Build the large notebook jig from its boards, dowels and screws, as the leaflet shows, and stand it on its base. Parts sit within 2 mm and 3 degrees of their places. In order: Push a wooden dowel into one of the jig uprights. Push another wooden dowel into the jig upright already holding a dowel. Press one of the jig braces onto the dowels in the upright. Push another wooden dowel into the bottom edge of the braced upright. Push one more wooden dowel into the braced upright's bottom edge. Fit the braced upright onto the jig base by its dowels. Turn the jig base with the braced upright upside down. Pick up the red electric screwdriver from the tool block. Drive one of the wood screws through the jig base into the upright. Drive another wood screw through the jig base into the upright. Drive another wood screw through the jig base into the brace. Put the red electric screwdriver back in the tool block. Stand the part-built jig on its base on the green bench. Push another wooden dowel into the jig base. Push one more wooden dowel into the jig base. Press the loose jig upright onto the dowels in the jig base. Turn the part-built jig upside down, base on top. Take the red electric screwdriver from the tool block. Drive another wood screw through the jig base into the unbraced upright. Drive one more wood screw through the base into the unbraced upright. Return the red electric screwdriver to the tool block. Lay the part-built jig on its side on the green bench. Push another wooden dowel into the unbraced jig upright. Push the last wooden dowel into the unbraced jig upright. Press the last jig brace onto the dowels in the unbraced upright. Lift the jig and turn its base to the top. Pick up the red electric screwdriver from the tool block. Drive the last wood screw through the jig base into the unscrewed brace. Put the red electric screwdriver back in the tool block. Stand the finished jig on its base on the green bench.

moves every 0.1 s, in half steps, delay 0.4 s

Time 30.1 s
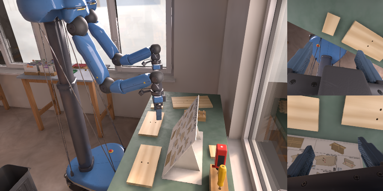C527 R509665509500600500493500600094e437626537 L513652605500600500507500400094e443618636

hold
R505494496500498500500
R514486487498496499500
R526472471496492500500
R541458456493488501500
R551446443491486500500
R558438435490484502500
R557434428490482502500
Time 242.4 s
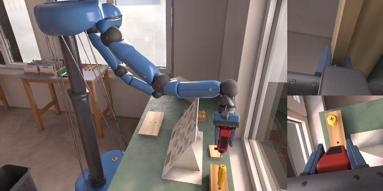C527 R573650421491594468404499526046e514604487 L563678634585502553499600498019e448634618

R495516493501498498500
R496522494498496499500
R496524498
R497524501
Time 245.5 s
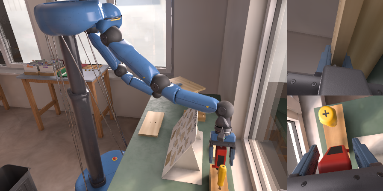C527 R572672419493594467403501524072e512606487 L563678634585502552499600498019e448634618

R499422511503502499467 L485462517486474513500
R506436532505504496500 L480462521481466520500
R514456556506504492500 L478466525475460523500
R523478583510506489500 L479468523470458523500
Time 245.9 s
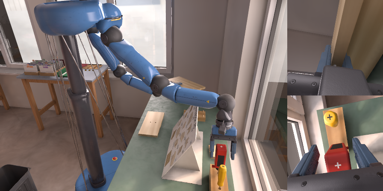C527 R572661419493594467403501524072e512607487 L563675635582509557494600493019e444636618

R529494602511508488500 L483470520466458523500
R528502613511508488500 L486474515461462523500
R527502615513508488500 L487480512458464521500
R527502615513508488500 L491488509453468517500
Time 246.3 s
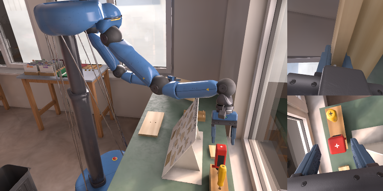C527 R574648429497595470404505526051e512611492 L558670640558536573480593470019e449633616

R527502615512510490500 L495494504450470515500
R527504615513510493500 L497500501448474514500
R528504613512508495500 L503504499446478513500
R529504611509508496500 L504512497443478511500
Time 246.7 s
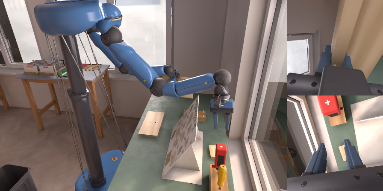C527 R581648454504598479406511533039e511618503 L555667642527569567477572435019e461624618

R529506611510510498500 L502514496442478508500
R529508611509508500500 L497516501441478506500
R529508611511506501500 L495516504442478504500
R525508614513506500500 L491516509443474502500
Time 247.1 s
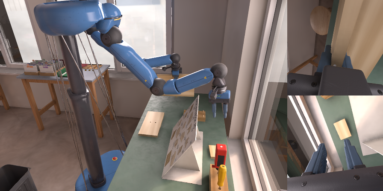C527 R587649480508599486410513540039e512621513 L555669642508594534485535408019e471615626

R522506615514504498500 L486514513443472498500
R515506616515500497500 L480514517445468494500
R507504618519498494500 L476514521446464492500
R500504619522498493500 L471512526449460490500
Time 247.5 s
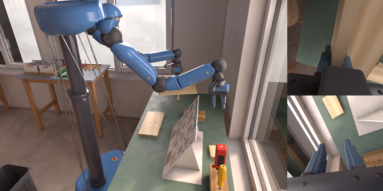C527 R594652505507599493412510547039e515620522 L555674641502599489500489401019e474611639

R494504618524498492500 L469512529451458486500
R487502617524496492500 L470520527453458483500
R484500615523496494500 L475528523456458480500
R479502615521498497500 L479534514461462480500
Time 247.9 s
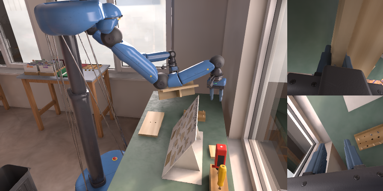C527 R597653531510599505413506548039e515621531 L551678645515586452521450416019e465619649

R477502616520498501500 L485538508465468480500
R471504613518500505500 L492530503473478482500
R467504613516502508500 L496520500482486486500
R463502612512502513500 L496506498
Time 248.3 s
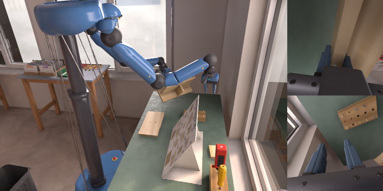C527 R594654558514596523412502547039e510624538 L546684650544563436535422448019e449630652

R460502610510504516500 L496498498496498498500
R456502608507508522500
R451504605503510529500
R447506603499512533500
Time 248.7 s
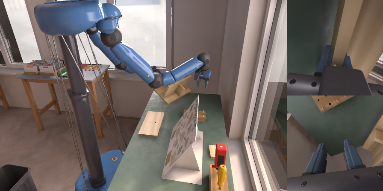C527 R588655584509593534412492547039e508625547 L544692651560547436533412466019e445632652

R444506602497514537500
R444504593495514540500
R447502581494514538500
R459502558495512527500
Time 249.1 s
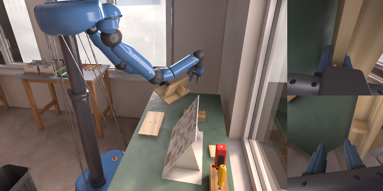C527 R578657608494593537419474552039e510620557 L544692651560548436533412466019e445632652

R474500534496506516500
R486498513498502508500
hold
hold
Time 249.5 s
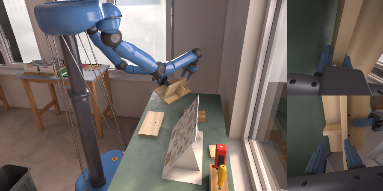C527 R566658628472589535435456562039e514612568 L544692651560548436533412466019e445632652

hold
hold
hold
R496504500
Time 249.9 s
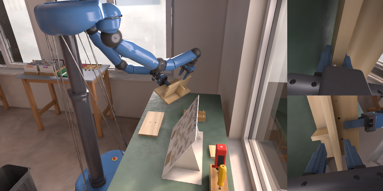C527 R564659631468588534439453564039e514610569 L544692651560548436533412466019e445632652

R495510502502500501500
R494520504
R492528507501500503500
R486534511
R485536512
